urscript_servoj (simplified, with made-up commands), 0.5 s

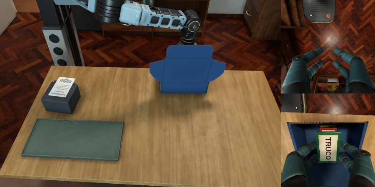R joints 88 46 -106 63 97 -74 14, 570 -357 99, 0 0 -100, 100 5 0, 53, tips 19 -34 131, 19 35 131, -19 35 131, -19 -35 131. L joints 101 41 -114 120 89 -71 -13, 386 122 131, 0 0 -100, -1 100 0, 26, tips 19 21 131, 19 -21 131, -19 -21 131, -19 21 131. Torso joints 710. Base. Camera 455 -1193 802, -7 69 -73, 100 7 -2
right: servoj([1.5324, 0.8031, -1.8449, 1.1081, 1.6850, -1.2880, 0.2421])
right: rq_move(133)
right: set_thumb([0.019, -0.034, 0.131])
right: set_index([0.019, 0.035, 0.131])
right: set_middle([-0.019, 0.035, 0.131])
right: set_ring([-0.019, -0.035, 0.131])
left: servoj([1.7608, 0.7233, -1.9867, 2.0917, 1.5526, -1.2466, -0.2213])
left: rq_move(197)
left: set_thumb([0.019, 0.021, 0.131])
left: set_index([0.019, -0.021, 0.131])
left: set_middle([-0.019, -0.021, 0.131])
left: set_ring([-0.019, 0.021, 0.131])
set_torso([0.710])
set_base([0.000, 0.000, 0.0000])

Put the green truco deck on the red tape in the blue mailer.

right: servoj([1.4332, 0.7624, -1.8364, 1.0301, 1.6734, -1.2077, 0.2130])
right: rq_move(167)
right: set_thumb([0.019, -0.032, 0.131])
right: set_index([0.019, 0.032, 0.131])
right: set_middle([-0.019, 0.032, 0.131])
right: set_ring([-0.019, -0.032, 0.131])
left: servoj([1.7608, 0.7244, -1.9868, 2.0927, 1.5520, -1.2458, -0.2212])
left: rq_move(195)
set_base([0.000, 0.000, 0.0003])
